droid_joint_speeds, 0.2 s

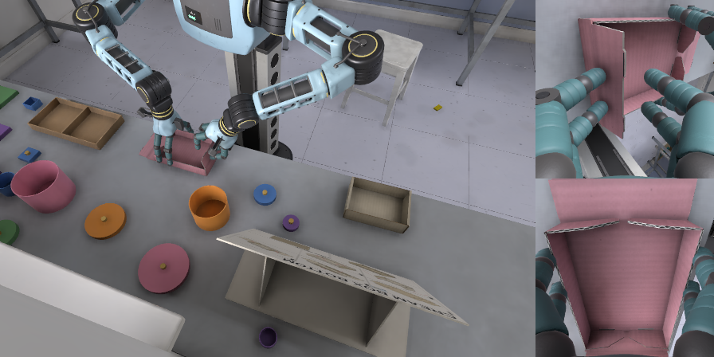R joints 80 2 -95 82 -99 83 67, 418 76 31, 0 1 -100, -97 -24 0, 112, tips 19 -68 129, 19 67 130, -19 68 130, -19 -68 130. L joints 98 82 -118 127 -78 44 -42, 386 192 65, 14 -56 -82, 21 -79 57, 34, tips 19 25 131, 19 -25 131, -19 -25 132, -19 25 131. Torso joints 655. Base. Camera 790 680 781, -47 -32 -82, -56 83 -1

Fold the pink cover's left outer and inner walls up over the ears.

[0.00, 0.01, 0.00, 0.00, 0.00, 0.00, 0.00, 0.07, 0.000, 0.000, 0.000, 0.000, 0.000, 0.000, 0.000, 0.000, 0.000, 0.000, 0.000, 0.000, -0.01, -0.02, 0.01, 0.01, -0.02, -0.01, 0.04, 0.71, 0.000, 0.000, 0.000, 0.000, 0.000, 0.000, 0.000, 0.000, 0.000, 0.000, 0.000, 0.000, 0.000, 0.000, 0.000, 0.00]
